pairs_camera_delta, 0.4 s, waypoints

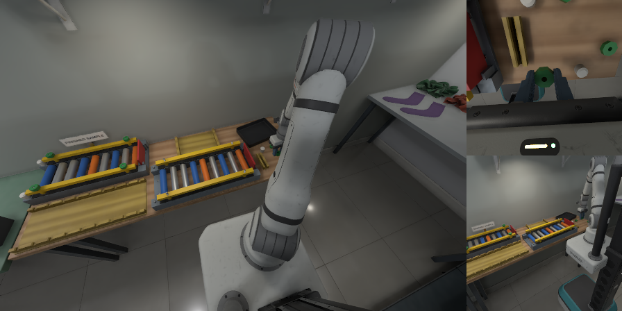R 230 -15 818, 1 61 79, 94 -27 20, 29. Base. Camera 740, 0 -61 -79

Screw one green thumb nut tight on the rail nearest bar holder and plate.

position x=-78 y=-42 z=-11 rotation rx=-0.4 ry=-8.9 rz=-11.0 grip=-10 | base forward=+0 left=+0 turn_left=+0.0
